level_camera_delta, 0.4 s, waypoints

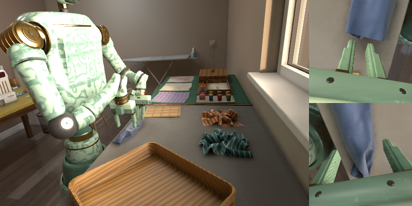R -166 395 864, 3 99 10, 95 0 -30, 75. L -115 425 1017, -9 96 -27, -95 -1 30, 20. Base. Camera 454, -3 33 95, 100 8 0

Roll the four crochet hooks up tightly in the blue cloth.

R508505527499500501504 L500505499497500501500 B500500500
